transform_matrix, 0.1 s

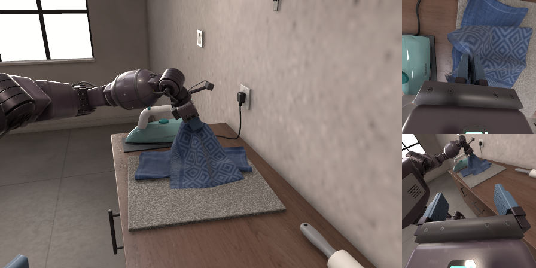R 537 -61 1164, -25 97 -7, 97 24 -8, 94. L 348 722 1002, 27 40 -87, 64 -75 -14, 9. Camera 832 -159 1395, -43 81 -39, 88 47 1
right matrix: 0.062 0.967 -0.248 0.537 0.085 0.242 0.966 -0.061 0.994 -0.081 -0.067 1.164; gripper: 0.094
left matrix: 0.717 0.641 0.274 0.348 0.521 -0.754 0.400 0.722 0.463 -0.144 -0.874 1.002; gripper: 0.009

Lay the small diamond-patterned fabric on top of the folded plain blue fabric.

left matrix: 0.722 0.638 0.268 0.340 0.514 -0.753 0.410 0.731 0.463 -0.159 -0.872 0.979; gripper: 0.006
